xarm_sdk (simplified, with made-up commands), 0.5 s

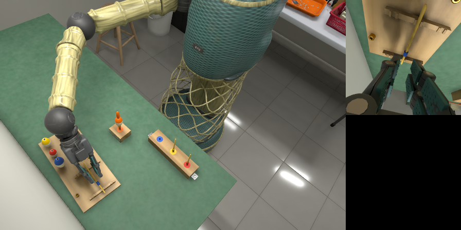R 908 106 885, 5 57 -82, -100 10 0, 22. Base. Camera 1005 439 1735, -48 -30 -82, -67 73 13
arm.set_servo_cartesian([907.9, 106.5, 884.9, 179.7, 35.1, -95.8])
arm.set_gripper_position(167)
base.move(0.0, 0.0, 0.0)

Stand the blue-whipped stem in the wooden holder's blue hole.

arm.set_servo_cartesian([907.6, 106.9, 873.4, 179.9, 35.2, -95.7])
base.move(0.1, 0.0, 0.0)
